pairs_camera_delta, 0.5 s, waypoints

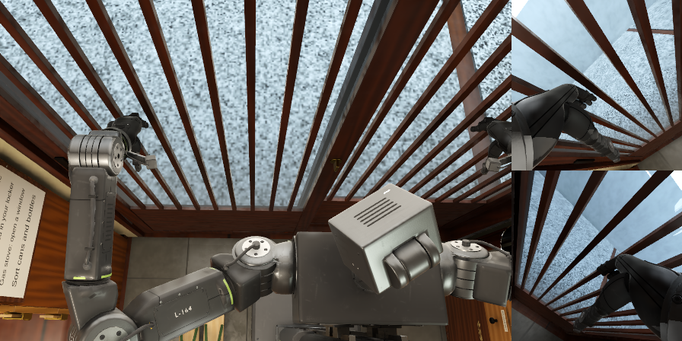R 489 -47 862, 0 35 94, 1 -94 35, 81, tips 13 -10 103, 18 89 104, 3 90 105, -11 90 102, -24 88 86. L -245 -53 844, 0 35 94, -1 94 -35, 81, tips 13 10 103, 18 -89 104, 3 -90 105, -11 -90 102, -24 -88 86. Camera 1982, 0 -35 -94

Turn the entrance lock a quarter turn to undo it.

R: position x=-11 y=+10 z=+14 rotation rx=-7.4 ry=-6.7 rz=+4.8 grip=-18 thumb thumb_x=+0 thumb_y=+12 thumb_z=+1 index index_x=+0 index_y=-14 index_z=+1 middle middle_x=+0 middle_y=-13 middle_z=+0 ring ring_x=+0 ring_y=-13 ring_z=+0 little little_x=+0 little_y=-9 little_z=+4 | L: position x=-10 y=+20 z=-2 rotation rx=+1.0 ry=+0.7 rz=-2.4
